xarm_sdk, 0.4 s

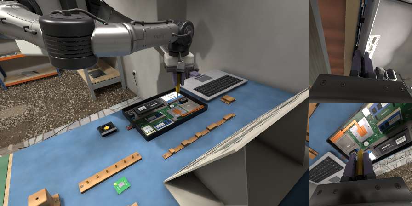R 578 -104 135, 0 0 -100, -92 -39 0, 16. L 639 231 12, 75 -66 0, 0 0 100, 5. Base. Camera 659 -672 406, -26 80 -54, 96 26 -7
right.set_servo_cartesian([578.4, -103.8, 134.7, 179.8, 0.3, -67.1])
right.set_gripper_position(145)
left.set_servo_cartesian([639.2, 230.9, 12.2, 90.1, 0.0, 48.8])
left.set_gripper_position(42)
base.move(0.0, 0.0, 0.0)

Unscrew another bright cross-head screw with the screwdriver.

right.set_servo_cartesian([579.4, -100.7, 130.8, 180.2, -0.3, -10.9])
right.set_gripper_position(0)
left.set_servo_cartesian([639.2, 231.0, 12.4, 90.0, -0.2, 48.9])
left.set_gripper_position(0)
base.move(-0.1, 0.1, 0.0)
